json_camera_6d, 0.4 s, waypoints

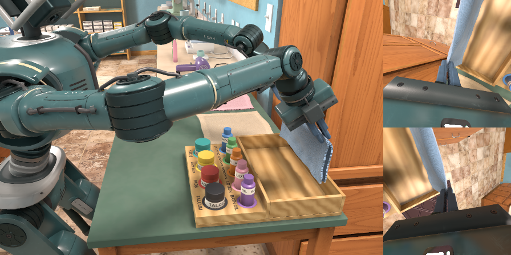R 291 17 688, 57 68 46, 81 -55 -20, 5. L 269 -75 873, 58 74 34, -81 57 16, 5. Base. Camera 522, -2 -89 -45
{"right": {"position": [0.291, 0.017, 0.688], "rotation": [-0.116, -0.491, 0.863, 0.812, -0.548, -0.202], "gripper": 0.005}, "left": {"position": [0.269, -0.075, 0.873], "rotation": [0.072, 0.367, -0.927, -0.809, 0.566, 0.161], "gripper": 0.005}, "base": [0.000, 0.000, 0.000]}

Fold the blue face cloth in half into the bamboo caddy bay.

{"right": {"position": [0.293, 0.018, 0.688], "rotation": [-0.116, -0.491, 0.863, 0.810, -0.550, -0.203], "gripper": 0.005}, "left": {"position": [0.269, -0.074, 0.875], "rotation": [0.072, 0.367, -0.928, -0.806, 0.569, 0.162], "gripper": 0.005}, "base": [-0.001, 0.001, 0.000]}
